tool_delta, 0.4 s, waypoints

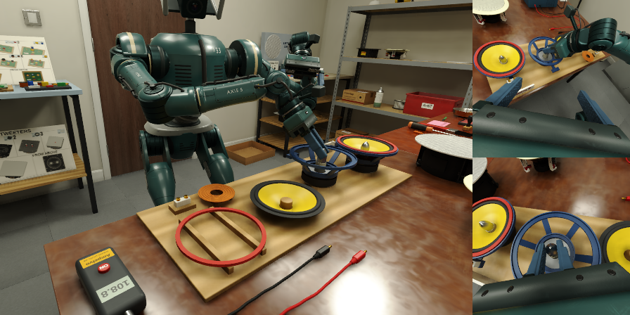R 231 242 663, 61 74 -30, -44 0 -90, 22. L 213 114 895, -6 66 -75, -100 -7 2, 110. Base. Camera 332, 2 37 93, 100 -4 0

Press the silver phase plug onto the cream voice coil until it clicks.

R492500508500500500490 L500500500 B500500500
